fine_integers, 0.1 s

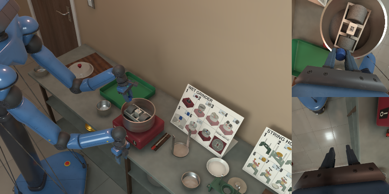R 568 -268 918, 0 0 -100, 73 68 0, 36. L 615 115 1018, 23 -4 -97, -60 -79 -11, 31. Base. Camera 656 -1190 2278, 4 72 -69, 100 -5 0
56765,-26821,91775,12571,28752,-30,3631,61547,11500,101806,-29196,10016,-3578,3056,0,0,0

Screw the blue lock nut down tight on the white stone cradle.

56780,-26809,91781,12574,28759,-20,3631,64665,7534,102683,-29790,9183,-2573,27,5,2,-2
